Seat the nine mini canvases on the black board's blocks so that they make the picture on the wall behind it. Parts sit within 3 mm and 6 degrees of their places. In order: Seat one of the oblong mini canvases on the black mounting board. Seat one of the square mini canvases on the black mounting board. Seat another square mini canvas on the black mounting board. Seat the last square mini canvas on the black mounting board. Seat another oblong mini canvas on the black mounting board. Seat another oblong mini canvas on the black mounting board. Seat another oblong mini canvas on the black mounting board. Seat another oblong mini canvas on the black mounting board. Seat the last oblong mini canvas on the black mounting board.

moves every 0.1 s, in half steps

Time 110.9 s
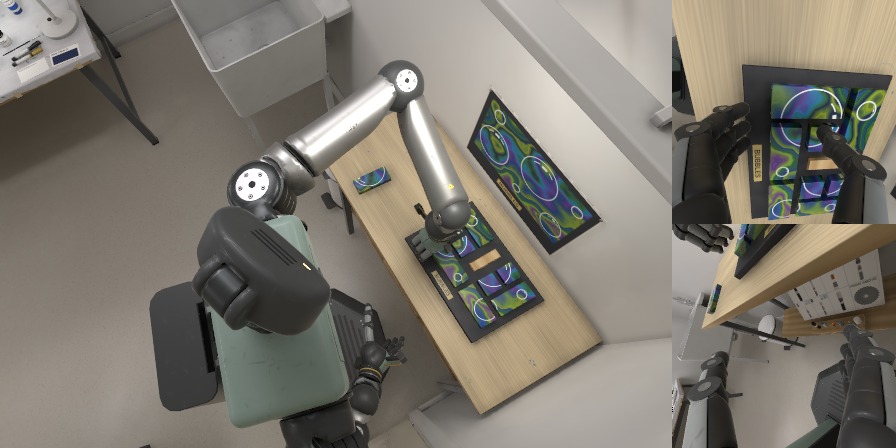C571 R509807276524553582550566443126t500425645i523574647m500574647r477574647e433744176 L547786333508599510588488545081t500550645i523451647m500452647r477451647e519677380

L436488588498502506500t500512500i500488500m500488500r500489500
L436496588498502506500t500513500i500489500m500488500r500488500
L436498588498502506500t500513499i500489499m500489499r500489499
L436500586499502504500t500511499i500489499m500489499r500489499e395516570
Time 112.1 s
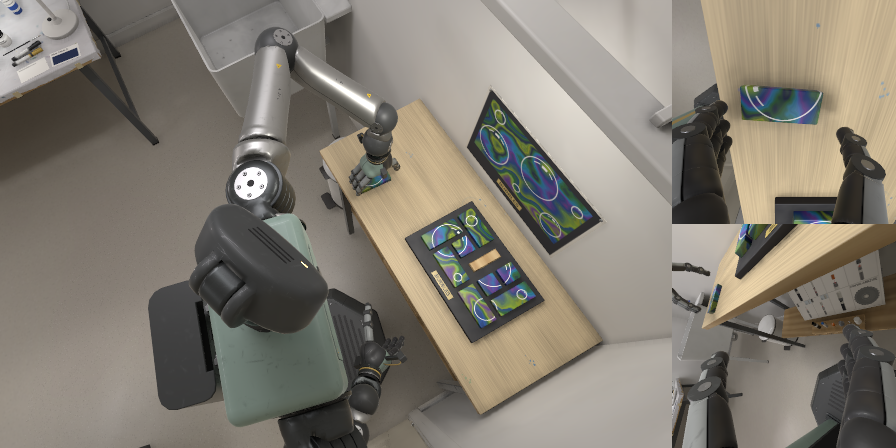C571 R509807276524553582550565443126t500425645i523574647m500574647r477574647e433744176 L508792387499600505591499541125t500572645i523429647m500429647r477429647e455683413

L479506524
L489502513
hold
L497498501
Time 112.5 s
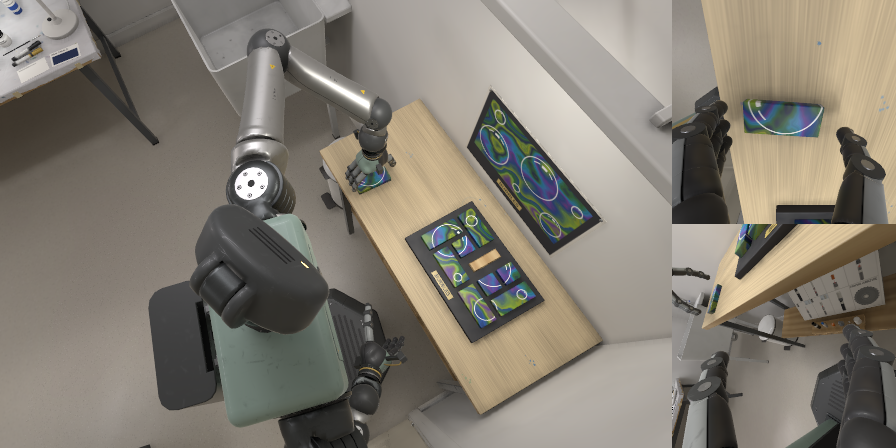C571 R509807276524553582550565443126t500425645i523574647m500574647r477574647e433744176 L506793390499600505591499541125t500572645i523429647m500429647r477429647e450684413

L498498499
hold
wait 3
L499498496
L500498494
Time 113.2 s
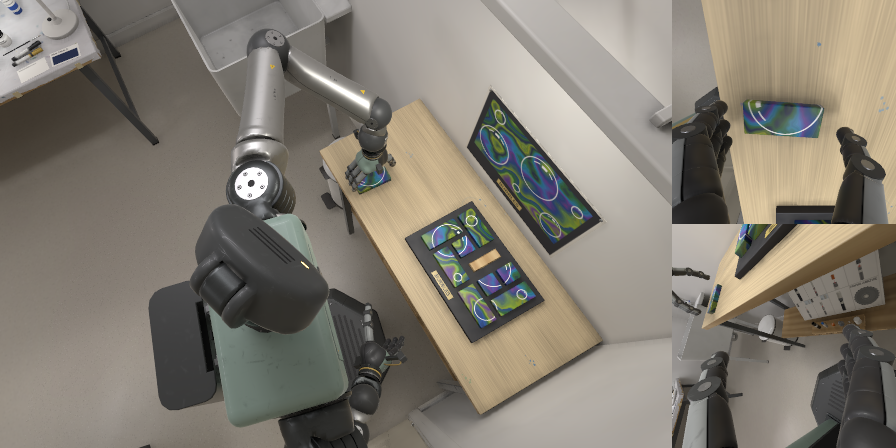C571 R509807276524553582550565443126t500425645i523574647m500574647r477574647e433744176 L506793390498600505591499541125t500572645i523429647m500429647r477429647e450684413

hold
hold
hold
L499512496499500502500
L499528491t500498500i500502500m500502500r500502500
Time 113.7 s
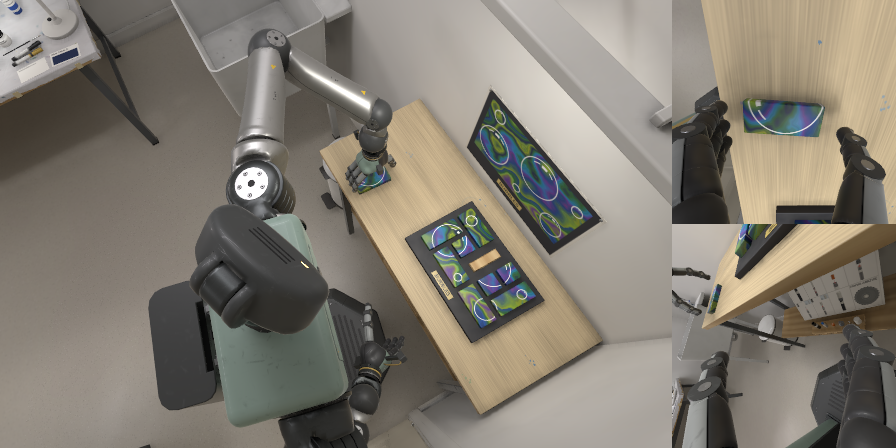C571 R509807276524553582550565443126t500425645i523574647m500574647r477574647e433744176 L506794390498600505591500541125t500572645i523429647m500429647r477429647e451684413

L499534491t500495500i500505500m500505500r500505500
L499530496i500505500m500505500r500505500
L499522497t500496500i500505500m500505500r500505500
L498514499t500497500
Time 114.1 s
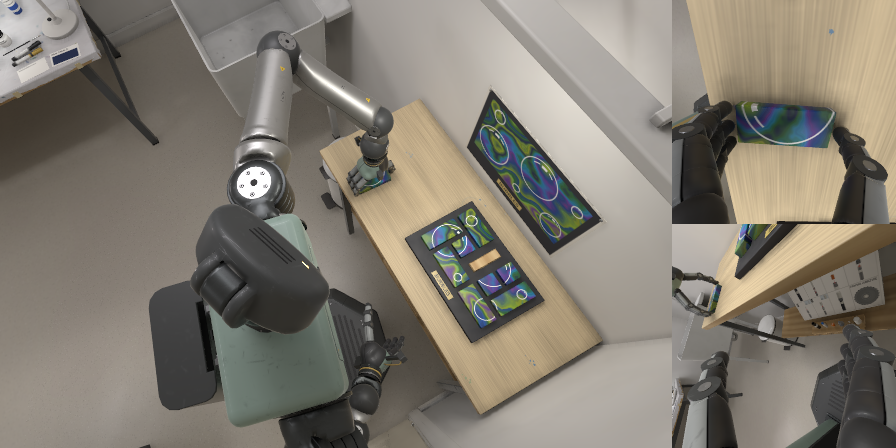C571 R509807276524553582550565443126t500425645i523574647m500574647r477574647e433744176 L506801389497600505591501541114t500567645i523435647m500435647r477435647e455686413

Lt500501500i500499500m500501500r500501500
L499500497t500495502i500503501m500503501r500503501
Lt500485503i500508502m500508502r500508502
Lt500475503i500514502m500513502r500513502
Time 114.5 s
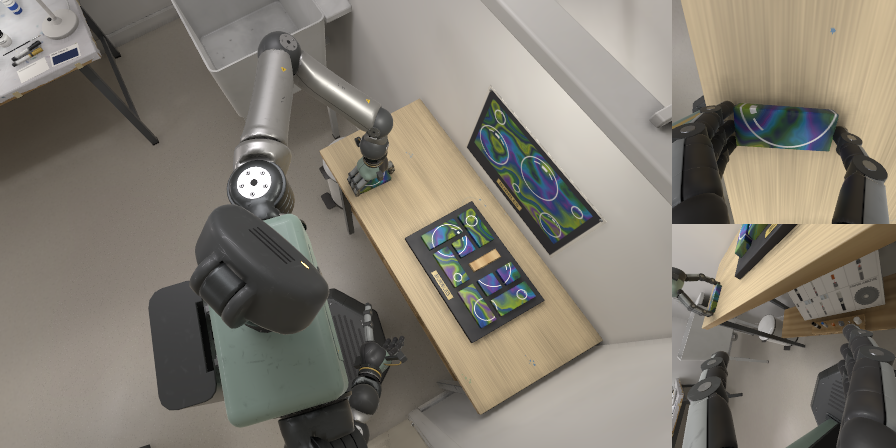C571 R509807276524553582550565443126t500425645i523574647m500574647r477574647e433744176 L506802389498600505591500541110t500565646i523437647m500437647r477438647e456686413

L499496497
L499482497t500477502m500513501r500513501
L499466497
L499456497
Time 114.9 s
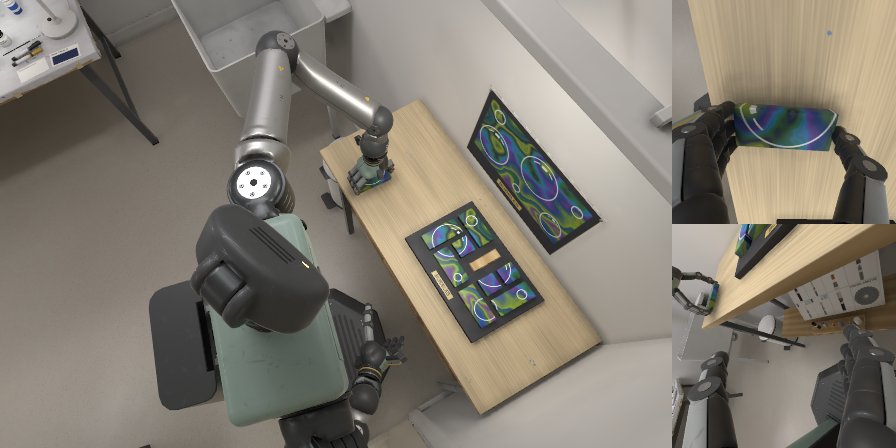C571 R509807276524553582550565443126t500425645i523574647m500574647r477574647e433744176 L506799389498600505591500541108t500564646i523438647m500438647r477438647e454685413

L499456497
L499474497t500479502i500511501m500511502r500511502
L499490497t500481502i500510501
Lt500482502i500509501m500510502r500510502
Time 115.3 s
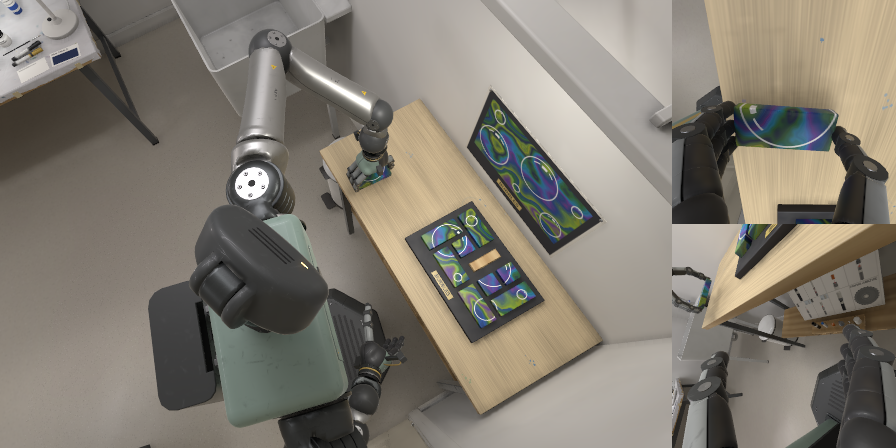C571 R509807276524553582550565443126t500425645i523574647m500574647r477574647e433744176 L506793389498600505591500541109t500565646i523438647m500438647r477438647e451684413

Lt500483502
Lt500484502i500508501m500509501r500509501
L505490493500494500500t500485502
L511482487501488498500m500508501r500508501
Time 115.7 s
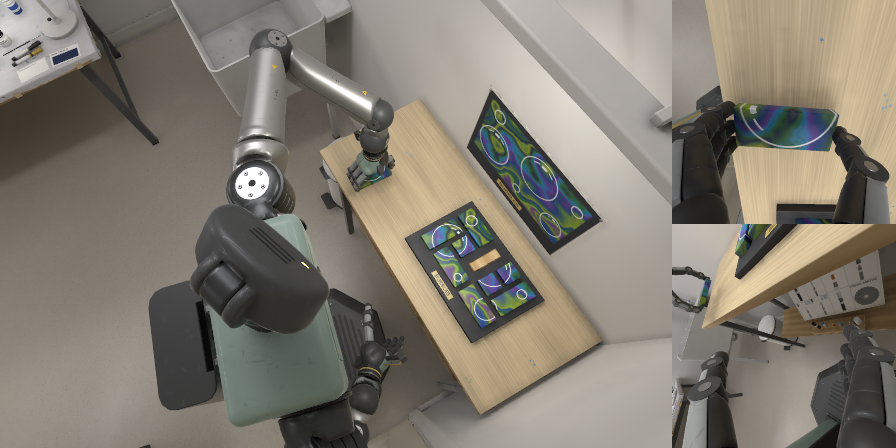C571 R509807276524553582550565443126t500425645i523574647m500574647r477574647e433744176 L506793389497600505591500542109t500565646i523438647m500438647r477438647e452684413

L519480481501480498500t500485502i500507501
L523484476500472500500t500486502i500506501m500507501r500507501
L529488472500466500500t500487502r500506501
L531492471503462499500t500488502m500506501
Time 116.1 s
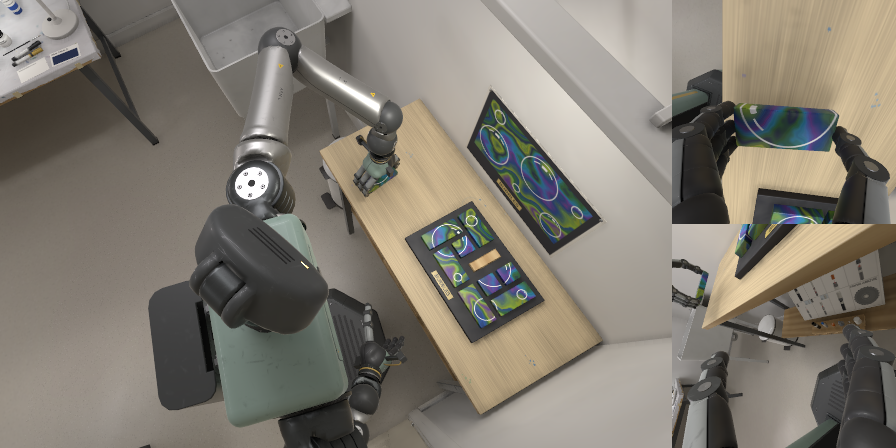C571 R509807276524553582550565443126t500425645i523574647m500574647r477574647e433744176 L512789384497600504580500560109t500565646i523438647m500438647r477438647e458683413

L532492469503462499500i500506501
L532490469501462498500t500489502i500505501
L532490469501462498500r500506501
L532492469500464500500
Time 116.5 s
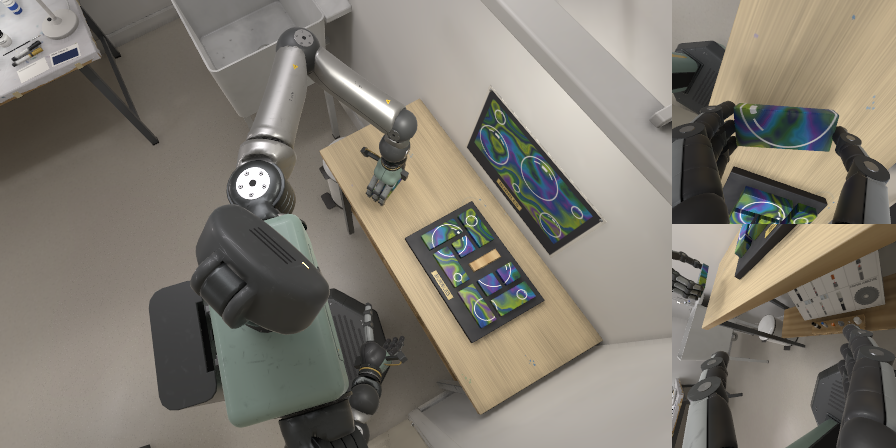C571 R509807276524553582550565443126t500425645i523574647m500574647r477574647e433744176 L518788379497600505563498578109t500565646i523438647m500438647r477438647e468683411

L532492469500464500500
L530492468503462499500
L532492469503462499500
L531492471501464498500
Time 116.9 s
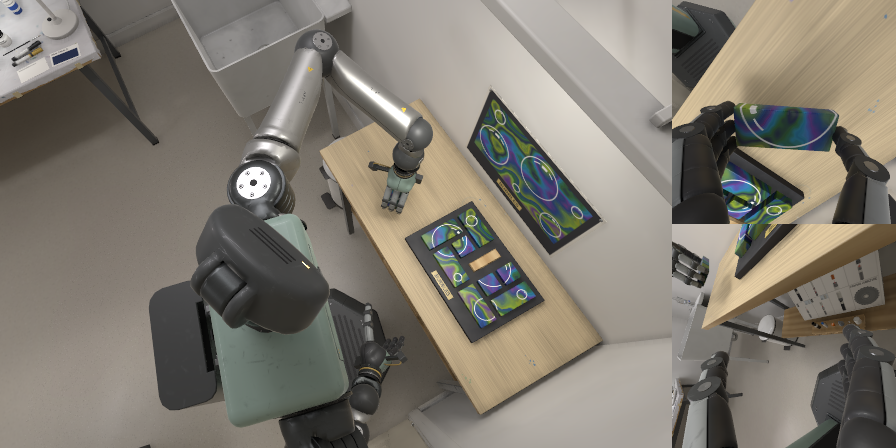C571 R509807276524553582550565443126t500425645i523574647m500574647r477574647e433744176 L526786371496600504535497594109t500565646i523438647m500438647r477438647e478683409

L529494470501464498500
L532494469503462499500e546498482
Re502498501 L531494471502462501500e547494480
L532494469500462500500
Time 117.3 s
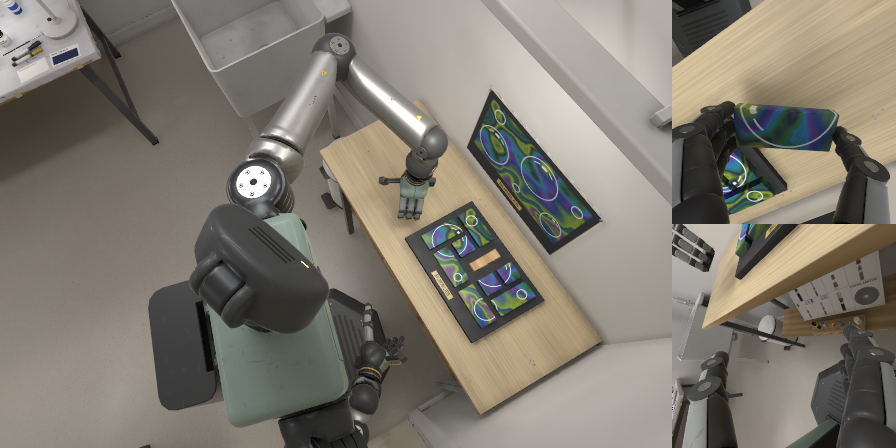C571 R509807276524553582550565443126t500425645i523574647m500574647r477574647e433744176 L533785365495600504507496600109t500565646i523438647m500438647r477438647e487683405

L532496469501462498500
Re500502500 L532494469501464498500e544486477
L529496470502464501500e546484476
L531496471502462501500e542494476
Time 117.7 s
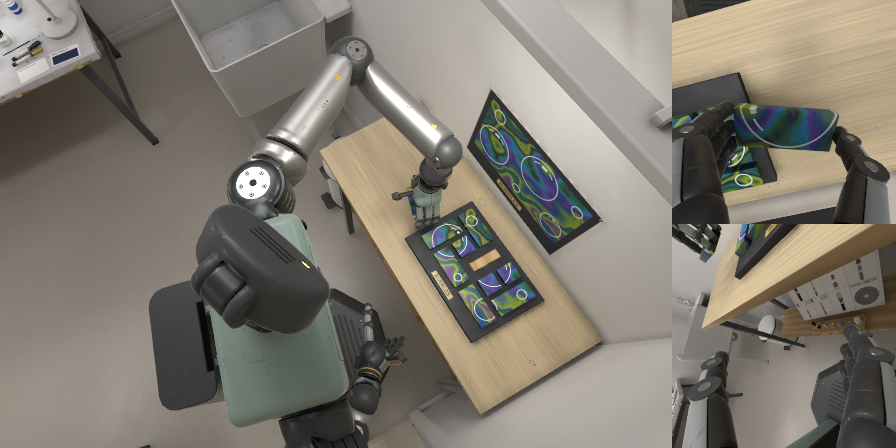C571 R509807276524553582550565443126t500425645i523574647m500574647r477574647e433744176 L540785359494600503479495598109t500565646i523438647m500438647r477438647e496681400

L531496471500462500500
L531496471500462500500
L531498471502464501500e537500473
L531500471503464499500e538490471
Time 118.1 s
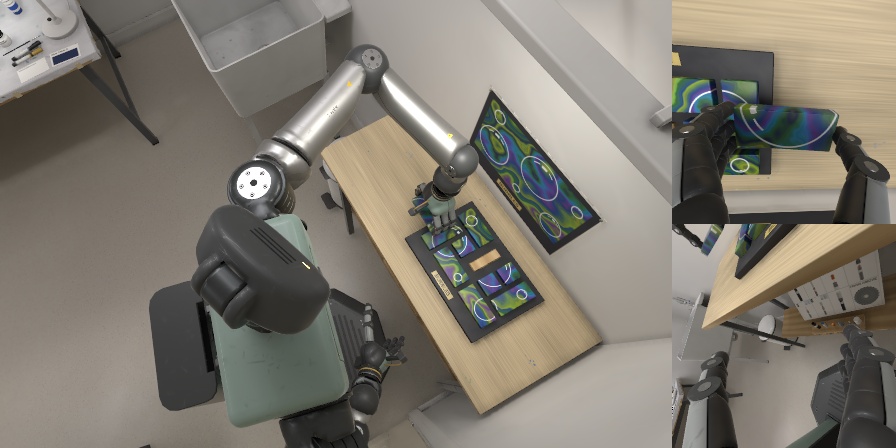C571 R509807276524553582550565443126t500425645i523574647m500574647r477574647e433744176 L546784354493600502455495589109t500565646i523438647m500438647r477438647e504681395

L531500471503462499500e535494472
L531498471500462500500e530500474
L531498471500464500500
Re503502499 L531502471500462500500e531500471
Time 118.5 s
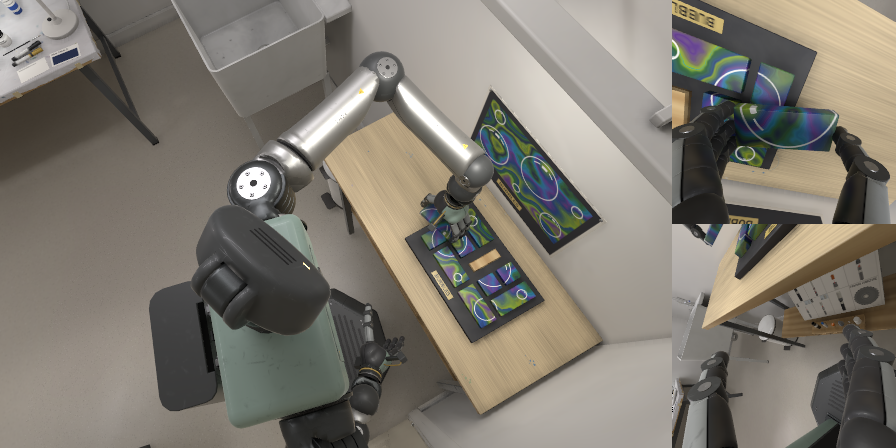C571 R509807276524553582550565443126t500425645i523574647m500574647r477574647e433744176 L555784346492600501429494570109t500565646i523438647m500438647r477438647e511681389

L529502470500462500500e533494467
Re499500502 L531500471502462501500e530498468
L531502471500462500500
L529504472500462500500
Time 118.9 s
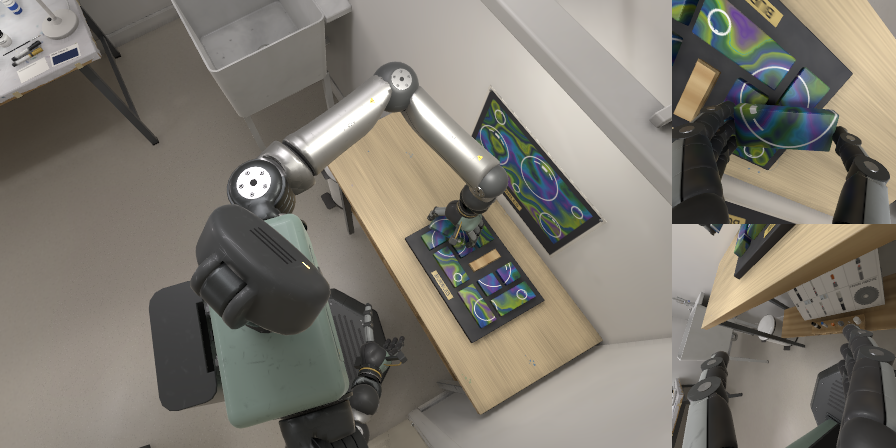C571 R509808276524553582550566443126t500425645i523574647m500574647r477574647e433744176 L562786340491600499412492547109t500565646i523438647m500438647r477438647e518682382

L531500473500464500500
L529504472502464501500
L531504473502464501500
L531504471500462500500e526502467
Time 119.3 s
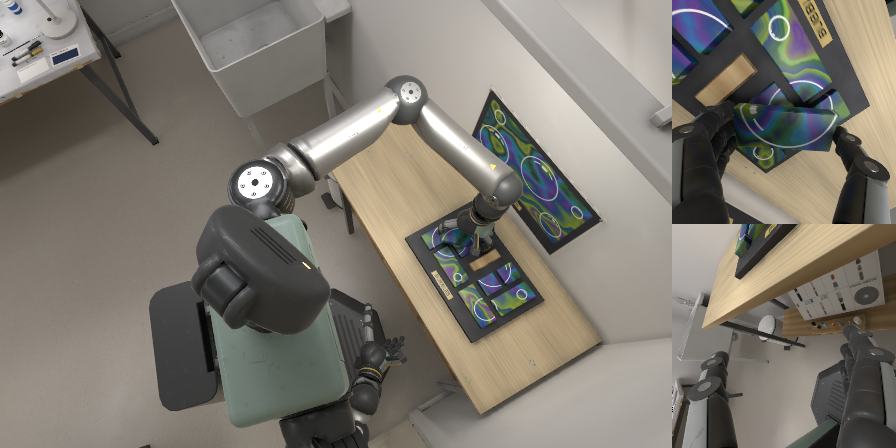C571 R509807276524553582550565443126t500425645i523574647m500574647r477574647e433744176 L569786334491600497402491520109t500565646i523438647m500438647r477438647e522685376

L531504471500462500500e525494464
L531502471500462500500e523502465
L529504470500462500500e519516469
L531506473500462500500e517518468
